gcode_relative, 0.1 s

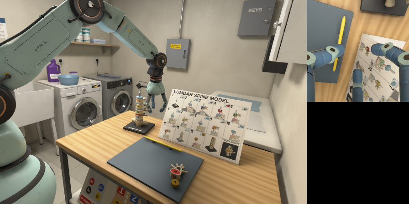R 535 -264 1027, 12 1 -99, 91 -41 10, 48, tips 0 -32 147, 28 16 147, -28 16 147. Base. Camera -220 -548 1314, 89 35 -30, 38 -92 6

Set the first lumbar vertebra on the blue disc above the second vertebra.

G91 G1 X-17.1 Y-13.3 Z-7.8 A-0.4 B-0.8 C0.8 S48.5
